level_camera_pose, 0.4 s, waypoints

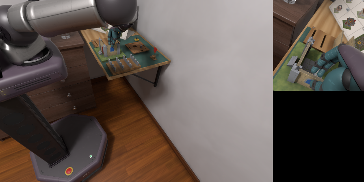R -120 409 779, -21 97 -10, -47 -1 88, 12, tips 15 33 125, 24 60 126, 6 60 126, -10 41 58, -22 41 52. Base. Camera 1293, 6 73 68, 100 -9 0
R470602445479597490453499588012t500500500i500500500m500500500r500500500l500500500 B500500500

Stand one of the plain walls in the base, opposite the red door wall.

R470594447479597491459499591023t500495499i500507500m500505499r500499506l500499505
